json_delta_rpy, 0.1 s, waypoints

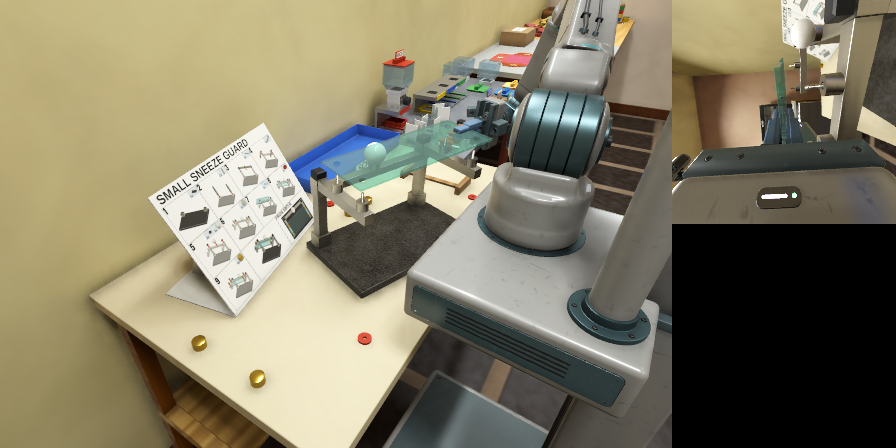R 291 -242 266, 31 95 -1, 3 -2 -100, 5. Base. Camera -33 638 630, 51 -65 -56, -80 -61 -2

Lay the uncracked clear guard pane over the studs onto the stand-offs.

{"arm": {"position": {"x": 1.1, "y": -0.9, "z": -21.2}, "rotation": {"roll": 0.3, "pitch": 0.0, "yaw": -0.7}, "grip": 0.00}}
